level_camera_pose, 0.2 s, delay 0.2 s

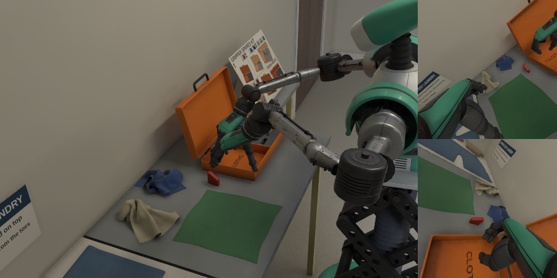R 20 942 1499, -3 100 0, -85 -2 -52, 28, tips 15 25 124, 24 68 125, 7 68 125, -10 40 66, -21 39 60. L 30 776 1147, 0 100 0, 90 0 -43, 96, tips 15 12 123, 21 -106 124, 4 -106 125, -13 -107 122, -28 -104 102. Base. Camera 1838, -3 51 86, 100 6 0
R505736625497600500415498448028t500500500i500500500m500500500r500500500l500500500 L507694537500600500590500457096t500500500i500500500m500500500r500500500l500500500 B500500500

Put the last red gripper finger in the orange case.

R493736611499600499434499425028r500500499
